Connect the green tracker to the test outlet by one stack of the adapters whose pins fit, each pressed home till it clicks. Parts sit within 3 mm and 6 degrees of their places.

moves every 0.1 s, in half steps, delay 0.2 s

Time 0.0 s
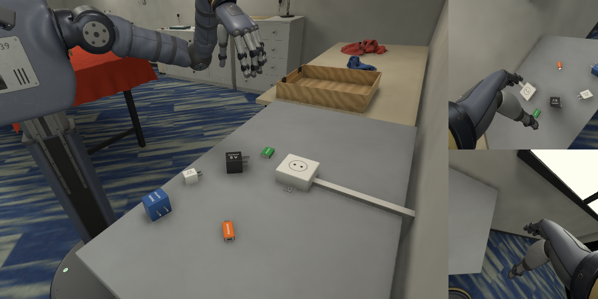C533 R418549314500600500553500415096t515488623i521606624m504606625r487607622l472604602e333514298 L502544404500600500447500585096t515512623i521394624m504394625r487393622l472396602e472552477

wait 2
Li501500500r500511501l500502501
Li502500500m501500500r500542494l502524507
Lm502500500r502564467l506554496
Li502500500r503551448l507561468
Lr502524456l504538454
Lr501504479l502512463
Ll500500483
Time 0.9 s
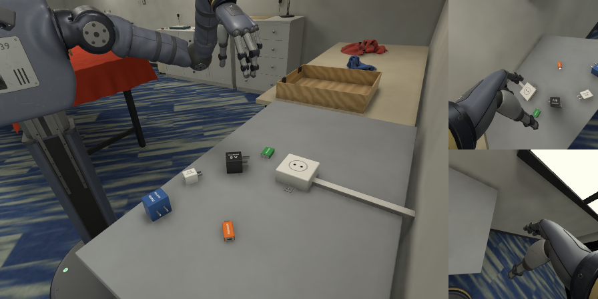C533 R418549314500600500553500415096t515488623i521606624m504606625r487607622l472604602e333514298 L502544404500600500447500585096t515512623i523395624m506394625r490460581l478458587e472552477

Lt500499500i500501500m500501500r500499495l501500494
L496502498502502499500t500491501i500512501m500509500
L492504495501506497500t500489501i500515501m500512500
L485508491503514493500t500486501i500513500m500512500r500500499
L475512487504522491500t500494500i500504500m500505500
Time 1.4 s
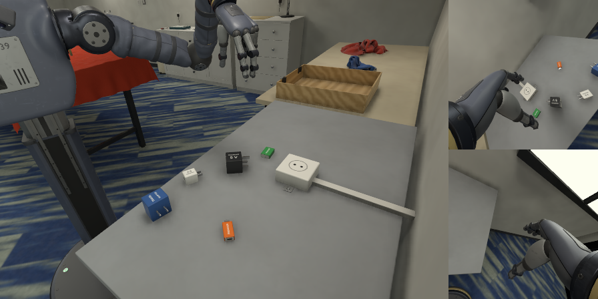C533 R418549314500600500553500415096t515488623i521606624m504606625r487607622l472604602e333514298 L502544403500600500448500586092t515507624i524402625m506399625r490460567l479461559e472552477

L467518481506528487500t500495500i500502500m500505500
L460524478506532487500t500496500i500502500m500502500
L455528474505534485500t500489500i500506500m500505500r500500498l500499499
L451530471504534483500t500496500i500502500m500502500r500500499l500499500
L449534468502534485500t500502500i500498500
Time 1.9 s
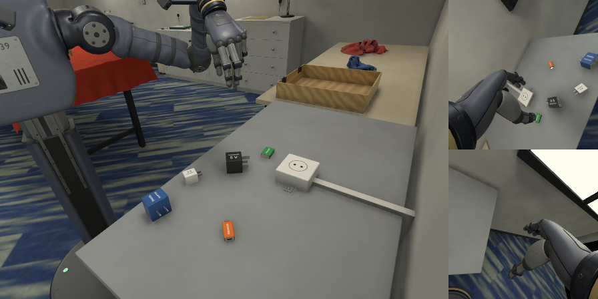C533 R418549314500600500553500415096t515488623i521606624m504606625r487607622l472604602e333514298 L494549399511599503470500595070t515495624i524412625m506409625r490460566l479461559e471554477

L447538465502534485500r500500501l500500501
L448540462501534483500i500498500
L450542458499534484500
L457544454498534485500
L461546449498534485500
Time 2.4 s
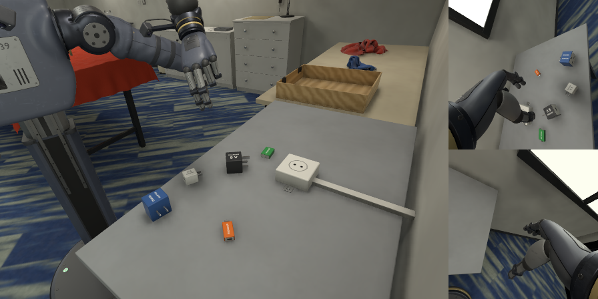C533 R418549314500600500553500415096t515488623i521606624m504606625r487607622l472604602e333514298 L481559389528596500502500600069t515495624i524411625m506411625r490460566l479461560e469557477

L464548447496534486500
L465548444495534484500
L463548445492534484500
L461548449493536485500
L455550455491536486500
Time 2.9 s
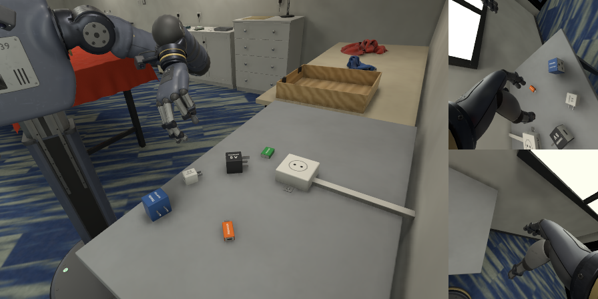C533 R418549314500600500553500415096t515488623i521606624m504606625r487607622l472604602e333514298 L471571374540591486533499594070t515495624i524411625m506411625r490460566l479461560e472556475

L452550462490534488500
L447550472490534488500
L441550485489534486500
L439550496488532489500
L442550506489530490500
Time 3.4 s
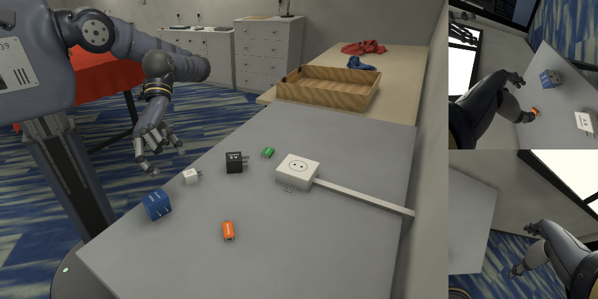C533 R418549314500600500553500415096t515488623i521606624m504606625r487607622l472604602e333514298 L458585363544583466562500578070t515495624i524411625m506411625r490460566l479461560e469563473

L455544507491524494500
L472532504495516496500
L486520500498508497500
hold
hold
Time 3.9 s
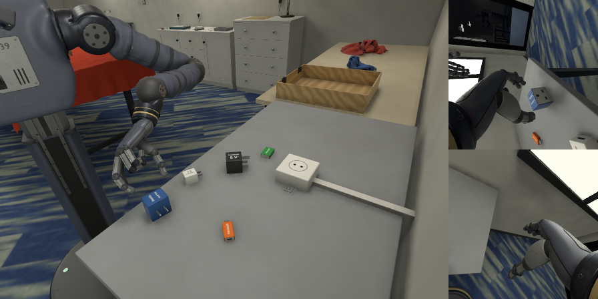C533 R418549314500600500553500415096t515488623i521606624m504606625r487607622l472604602e333514298 L446596363541577450577500563070t515495624i524411625m506411625r490460566l479461560e465565477

hold
hold
L503506498
L506516494
L509530487
L512540485t500496500i500504500m500504500
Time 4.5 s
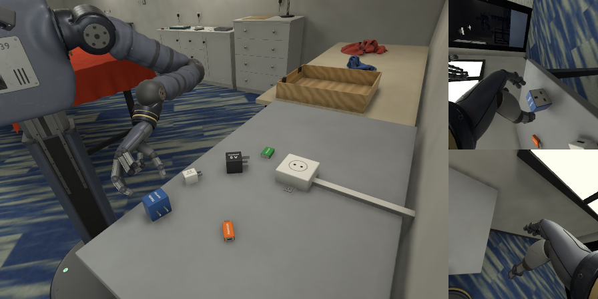C533 R418549314500600500553500415096t515488623i521606624m504606625r487607622l472604602e333514298 L446597363541577450578500563070t515495624i524411625m506411625r490460566l479461560e464566477

L514542484498500501500t500495500i500505500m500505500
L511540488t500495500i500505500
L506528491t500495500i500505500m501505500
L502514496t500496500i500505500m501505500
Lt500496500i500505500m500505500
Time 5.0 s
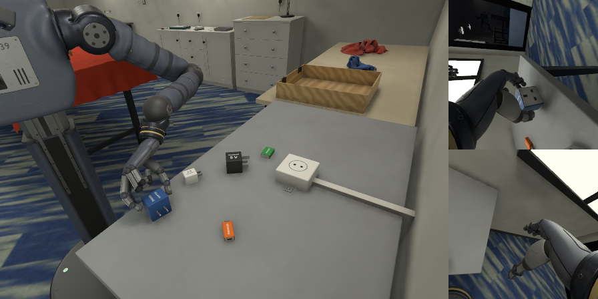C533 R418549314500600500553500415096t515488623i521606624m504606625r487607622l472604602e333514298 L449608359540577450578500563060t515491624i524416625m506416625r490460566l479461560e463569475

L500502500t500496500i500505500m500505500
Lt500496500i500505500m500505500
Lt500501500i500501500m500505500
Lt500497500i500501500m500501500
Lt501490499i500503500m500502499r500500498l500500498
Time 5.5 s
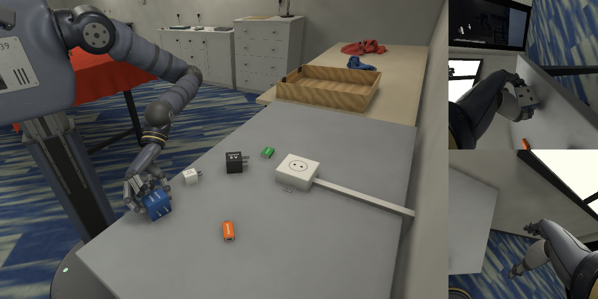C533 R418549314500600500553500415096t515488623i521606624m504606625r487607622l472604602e333514298 L449609359540576450578500563050t515488624i524423625m506423626r490460566l479461560e462570474

L500498500t501482498i499507499m500505498r500500497
L503492501503496501500t502472494i499513497m499512496l501500497
L506484501504494502500t503465491i498518496m499517495r500500497
L511474503506490506500r500500497l501499498e501504494
L518466503511484510500t503464490i498520496m500519495l501499498e504504488
L524466504514478515500m500518495r500500497l500500498e510502482
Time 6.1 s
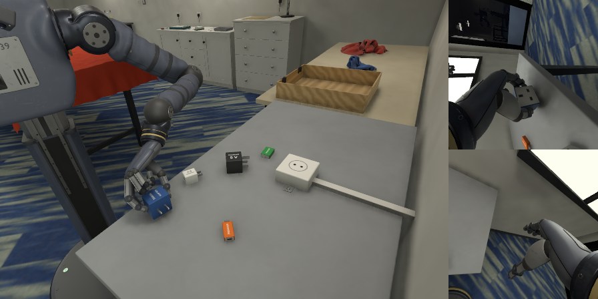C533 R418549314500600500553500415096t515488623i521606624m504606625r487607622l472604602e333514298 L451606359541579454575500566046t515484624i524423625m506423625r490460562l479460556e463570474

L531468504515474517500l500500498e513498480
L536470505515472517500
L539472506514470519500t503463489r500499497l500499498
L543476508513470520500
L548478508513472520500
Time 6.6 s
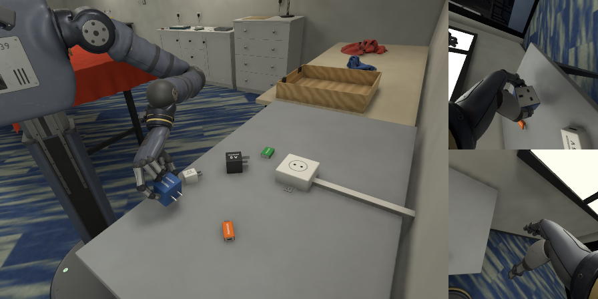C533 R418549314500600500553500415096t515488623i521606624m504606625r487607622l472604602e333514298 L459598361536590475557501582046t515485625i524424625m507424625r490460559l479460553e466569469

L551482510513472520500i498519496r500499499l500499498
L557482512511472521500
L560482512509472522500
L561484514508470524500r499499499
L563486515508470524500
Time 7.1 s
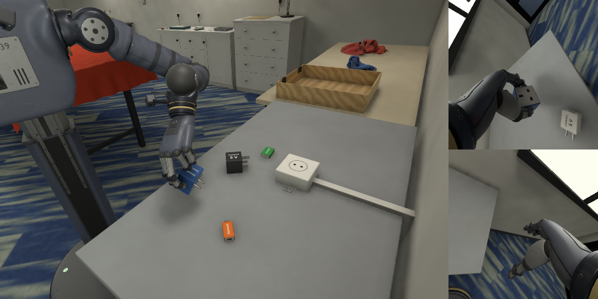C533 R418549314500600500553500415096t515488623i521606624m504606625r487607622l472604602e333514298 L473593365521598492533500595046t515484624i524424625m507424625r490458557l478458551e470565467

L566486515507472522500e507494496
L567488517504472521500
L567492517503472524500
L568492519502472525500
L568492519500472523500
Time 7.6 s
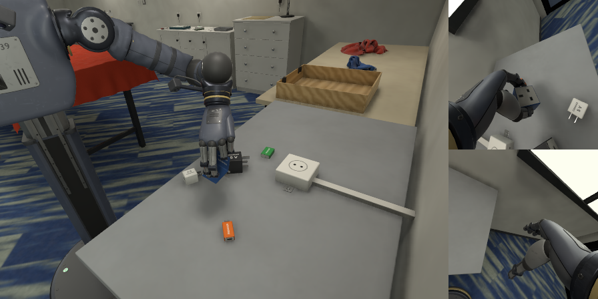C533 R418549314500600500553500415096t515488623i521606624m504606625r487607622l472604602e333514298 L490590370499600500506500600046t515484624i524424625m507424625r490458556l478458551e472563466

L568494519498472523500
L568496519498470523500
L568496519498470523500
L566496518495472522500
L564500519493472523500
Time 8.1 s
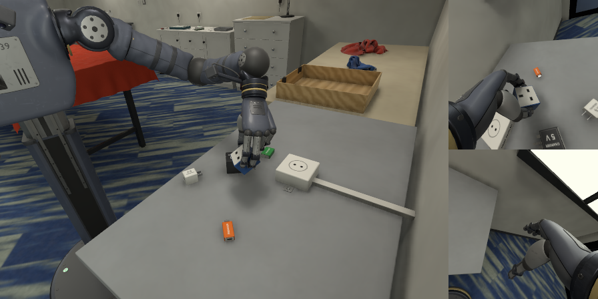C533 R418549314500600500553500415096t515488623i521606624m504606625r487607622l472604602e333514298 L508588375476597495479500598046t515484624i524424625m507424625r490458556l478458551e474562465

L562500520493472523500
L559502519492472521500
L557502519489472521500
L553504516488470519500
L550506516488470519500
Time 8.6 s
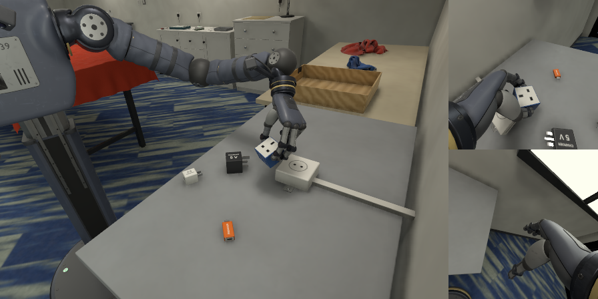C533 R418549314500600500553500415096t515488623i521606624m504606625r487607622l472604602e333514298 L524588379459589479454500589046t515484624i524424625m507424625r490458556l478458551e475562461

L546506516487472520500
L541506517486472518500
L537510514485472517500
L532512513483472518500
L526512512483474515500
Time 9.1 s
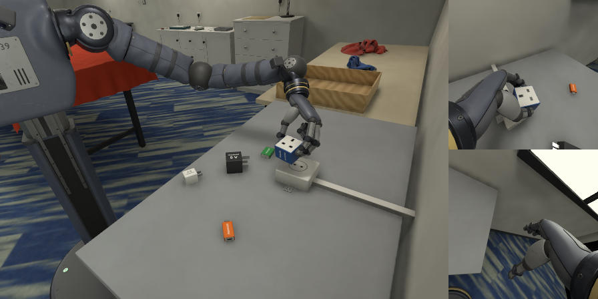C533 R418549314500600500553500415096t515488623i521606624m504606625r487607622l472604602e333514298 L536590383453576456432500573046t515484624i524424625m507424625r490458556l478458551e474565459

L522514509487476513500
L516512507489482509500
L508508505493490504500
L503504501497496502500
hold
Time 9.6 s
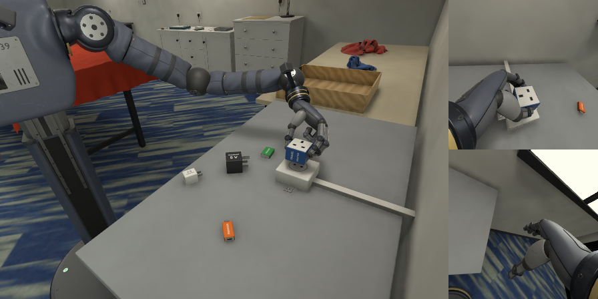C533 R418549314500600500553500415096t515488623i521606624m504606625r487607622l472604602e333514298 L542593384455565438419500559046t515484624i524424625m507424625r490458556l478458551e471569459

hold
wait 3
L500502500
L499506498502498499500
L497510499
L498514501500500500500
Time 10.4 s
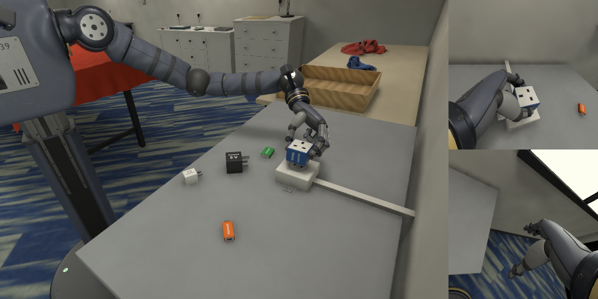C533 R418549314500600500553500415096t515488623i521606624m504606625r487607622l472604602e333514298 L542594384455565438419500558046t515484624i524424625m507424625r490458556l478458551e471569459

L500518500
L500522500
L498524501
R500500500 L497528499
L500530500
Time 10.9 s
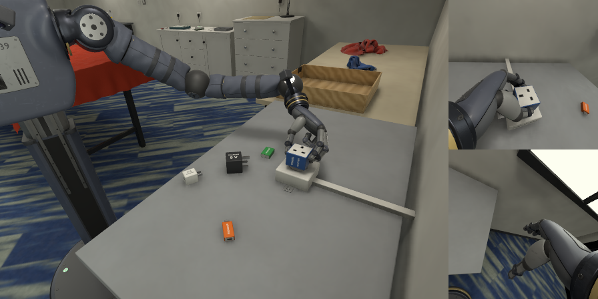C533 R417549314500600500553500415096t515488623i521606624m504606625r487607622l472604602e333514298 L542597384456564438419500558046t516484624i524423625m507423625r490458556l478458551e470571457

L500534500
L497536499t499464490i498519496r500499500
L497534499
L497532499t501464489
hold
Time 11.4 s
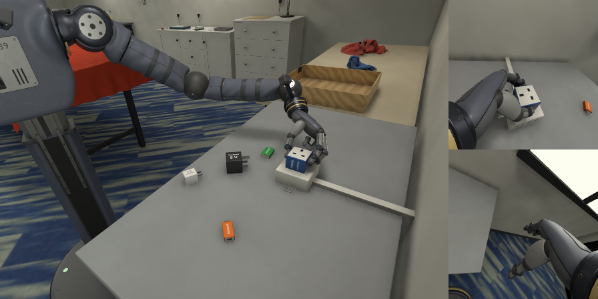C533 R417548314500600500553500415096t515488623i521606624m504606625r487607622l472604602e333514298 L542599384456564437419502558046t518484624i525423625m508424625r490457556l478458551e470571456

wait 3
L499528498t500481497i498510499m499509498
L499526498t500500501i500501500m500501500
L499518498t500501500i500498500m500499500
L499506498t499502500i500497500m500498500
L500484504t499503499i500496500m500496500
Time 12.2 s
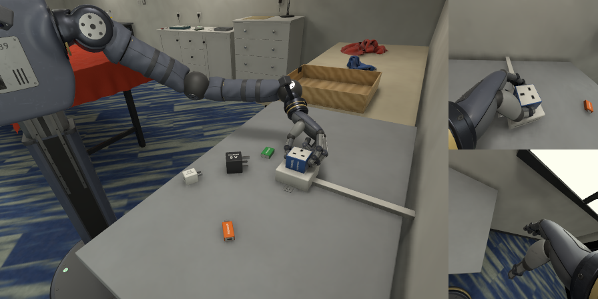C533 R417549314500600500553500415096t515488623i521606624m504606625r487607622l472604602e333514298 L542601384455564438419500559049t519487625i526422626m508423625r490457556l478458551e470572456

L504472510t498506499i500493500m499492500r500501502l500501501
L510462515t497512500i499488500m499486500r500500504l501502505
L516456521t497509500m499490500r500501504l500501504
L513448525505504497500m499494500r500502506l501502504
L509444525509508492500t499495500i499504500m499504500r500502507l501501505
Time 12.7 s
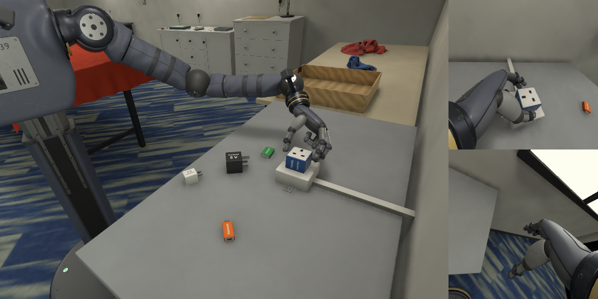C533 R418548314500600500553500415096t515488623i521606624m504606625r487607622l472604602e333514298 L544594387455565438419500558073t516497624i525410626m507409625r490458560l478460554e472568458

L496444524514512489500t499494500i499504500r500501505
L486448518518516484500i499504500
L474458511522520479500t500496500i499500500l500500501
L467470507524522478500t500488500i500505500m500505499r500500498l500500499
L458480505524522478500t500498500i500500499m500501500r500501500l500500501
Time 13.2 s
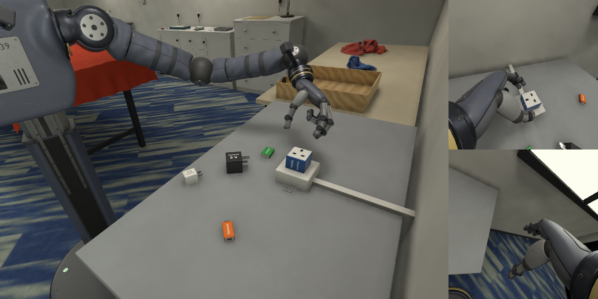C533 R418549314500600500553500415096t515488623i521606624m504606625r487607622l472604602e333514298 L542581394458578454427501568064t515492624i523413626m506413625r490459566l479461559e475560465

L453484504521522477500t500503500i500501500e492482536
L448488504520522476500i500499500r500500501
L444492502519522474500
L440498502519522474500
L437502502516522473500
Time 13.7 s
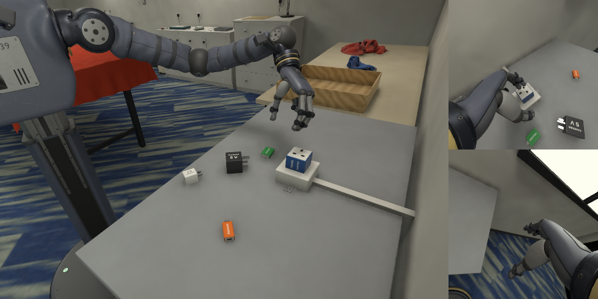C533 R418549314500600500553500415096t515488623i521606624m504606625r487607622l472604602e333514298 L530577396472594479442500582063t515492624i523414625m506414625r490460566l479461560e472556474

L436506500515522472500
L436510500515522472500
L436514500515522472500
L436518500512520471500
L438520499511520472500
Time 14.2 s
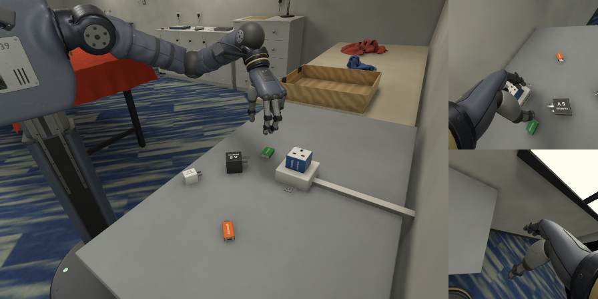C533 R418549314500600500553500415096t515488623i521606624m504606625r487607622l472604602e333514298 L514580396496600498460500592063t515492624i523414625m506414625r490460566l479461560e465560481

L441522499510522470500
L445526499510522470500
L451528500509522469500
L455530500506522468500
L460534499504522469500
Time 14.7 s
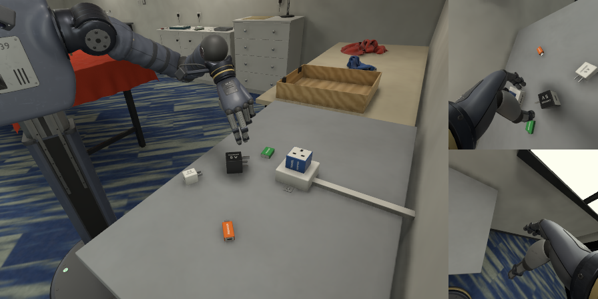C533 R418549314500600500553500415096t515488623i521606624m504606625r487607622l472604602e333514298 L499586397525597505479500598063t515492624i523414625m506414625r490460566l479461560e456565487

L468538501504520472500
L477540500503516475500
L487534501502512480500
L491524501501508487500
L496514500501504494500
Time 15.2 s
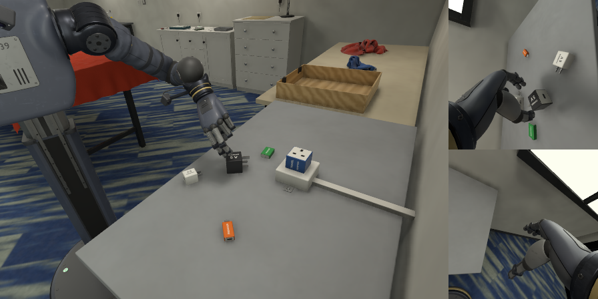C533 R418549314500600500553500415096t515488623i521606624m504606625r487607622l472604602e333514298 L493595397549587502496500600063t515492624i523414625m506414625r490460566l479461560e444570492

hold
hold
hold
L503506501
L506516501
L508530502
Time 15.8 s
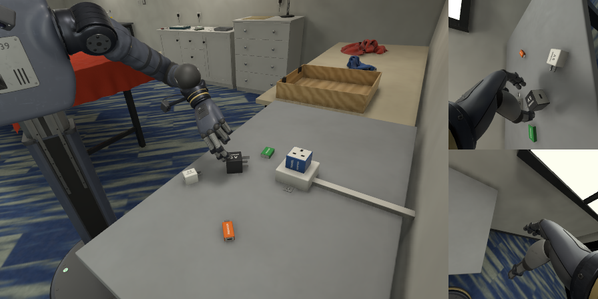C533 R418549314500600500553500415096t515488623i521606624m504606625r487607622l472604602e333514298 L492597397552586502497500600063t515492624i523414625m506414625r490460566l479461560e443570493

L512540500t500495500i500504500m500504500
L512542500498500501500m500505500
L510538501t500495500i500505500m500505500
L506526501t500496500i500505500m500505500
L504514500t500496500i500505500m500505500
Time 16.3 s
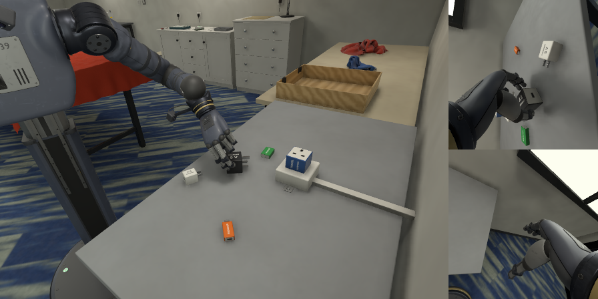C533 R418549314500600500553500415096t515488623i521606624m504606625r487607622l472604602e333514298 L495607397551586501497500600055t515488624i523418626m506419625r490460566l479461560e440572492

Lt500496500i500505500m500505500
Lt500496500i500505500m500505500
Lt500496500i500505500m500505500
Lt500501500i500505500m500501500
Lt500496499i500501499m500502499l500500499
Lt500490498i500503499m500504498r500500498l500500498
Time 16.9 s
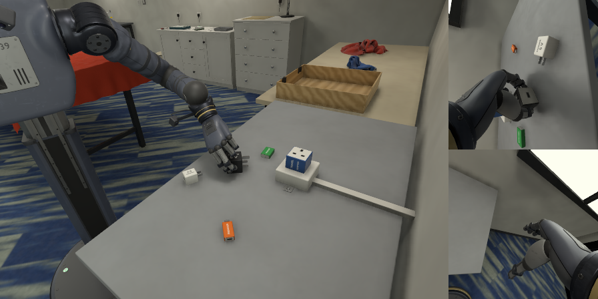C533 R418549314500600500553500415096t515488623i521606624m504606625r487607622l472604602e333514298 L496609397551586501497500600044t515484625i523426626m506426626r490460566l479461560e440573492

L500498500t501482497i499505499m500507498r500500497l501500497
L500492500t502473494i499512498m500513496r500500497
L502482499499498503500t503466490i498517496m499517494r500500497l501499497
L506468499501494509500r500500497
L512456497500492514500t503465489i498519495m499519494r500500497l500500498
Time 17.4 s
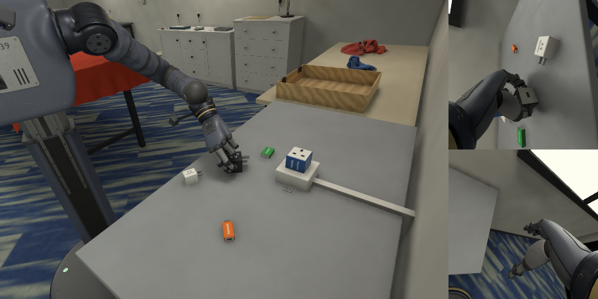C533 R418549314500600500553500415096t515488623i521606624m504606625r487607622l472604602e333514298 L496608397551586501497500600041t516481624i524426625m507426625r490460563l479461557e441572492

L520448494498488523500r500500497l500500498
L525446494496484528500t502465489l500500498
L528450492496482531500r500499497l500499498
L531454493496480531500
L535458492494480532500
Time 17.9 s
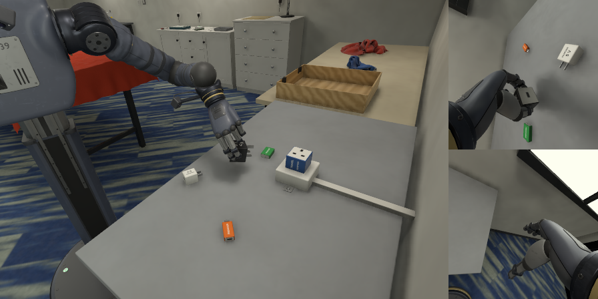C533 R418549314500600500553500415096t515488623i521606624m504606625r487607622l472604602e333514298 L500596396533594504486501599040t516482624i523427625m506427625r490460559l479460553e453567488

L539462490491480531500m500518494r500499499l500499498
L541466491491482531500
L543468490491482531500
L544472491490480530500i499518496r499499499
L546474490488480529500
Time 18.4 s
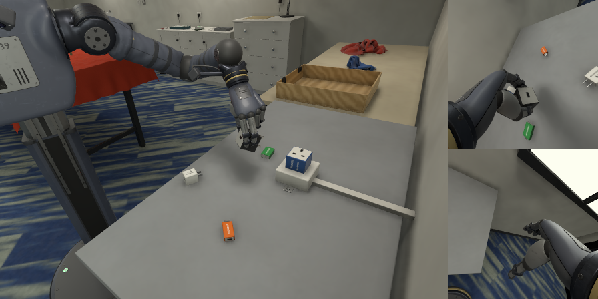C533 R418549314500600500553500415096t515488623i521606624m504606625r487607622l472604602e333514298 L509586393503600501469500595040t515482624i523427625m507427625r490458557l478459551e465561480

L546478490485480528500
L547480492485480528500
L547484492485482528500
L547486492484482527500
L546490490484480527500
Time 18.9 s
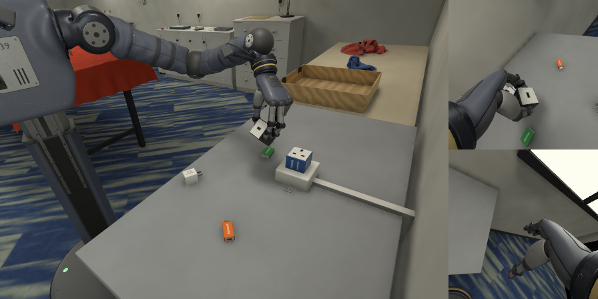C533 R418549314500600500553500415096t515488623i521606624m504606625r487607622l472604602e333514298 L521579390476596486451501587040t515482624i524427625m507427625r490458556l478459551e472558473

L544492491481480526500
L541496493480480524500
L538500493480480524500
L536500494480482524500
L532504494477482524500t504464489r500499500
